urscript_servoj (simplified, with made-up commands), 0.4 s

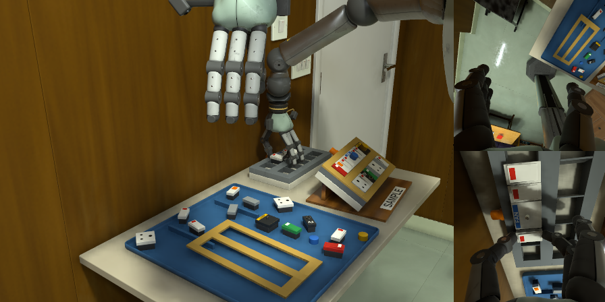R joints 85 58 -123 63 -54 14 -56, 514 -560 60, -1 1 -100, -92 40 1, 38, tips 0 -29 145, 23 78 145, 0 27 146, -23 77 145. L joints -26 136 50 124 -74 40 -110, 418 246 456, 0 0 -100, 0 -100 0, 126, tips 0 76 145, 23 -74 147, 0 -74 147, -23 -74 147. Torso joints 892. Base. Camera 279 813 598, 27 -90 -35, -96 -28 -2
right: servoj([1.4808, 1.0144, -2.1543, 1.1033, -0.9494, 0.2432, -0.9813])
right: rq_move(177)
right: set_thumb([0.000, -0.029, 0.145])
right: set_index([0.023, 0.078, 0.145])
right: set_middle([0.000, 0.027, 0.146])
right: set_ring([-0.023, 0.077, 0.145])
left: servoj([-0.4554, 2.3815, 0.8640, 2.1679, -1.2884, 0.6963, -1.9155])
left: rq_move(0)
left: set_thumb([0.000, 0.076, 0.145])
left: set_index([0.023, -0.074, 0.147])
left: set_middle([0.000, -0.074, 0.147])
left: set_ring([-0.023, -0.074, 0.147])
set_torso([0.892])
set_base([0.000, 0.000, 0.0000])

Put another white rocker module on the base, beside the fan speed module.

right: servoj([1.4843, 1.0168, -2.1550, 1.1047, -0.9542, 0.2445, -0.9840])
right: rq_move(178)
right: set_thumb([0.000, -0.030, 0.145])
right: set_middle([0.000, 0.027, 0.147])
right: set_ring([-0.023, 0.078, 0.145])
left: servoj([-0.4545, 2.3819, 0.8647, 2.1681, -1.2890, 0.6977, -1.9150])
set_base([0.000, 0.000, 0.0004])
